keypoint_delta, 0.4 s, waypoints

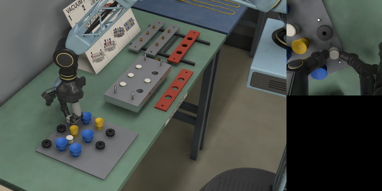R -210 1112 1273, -2 100 2, -60 -3 80, 19, tips 0 -23 175, 30 106 171, 0 20 177, -30 106 170. Base. Camera 1144, 3 62 78, 100 -5 0

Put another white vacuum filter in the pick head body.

R503450502491499513509500489t500511496i500492504m500485494r500492505 B499500500
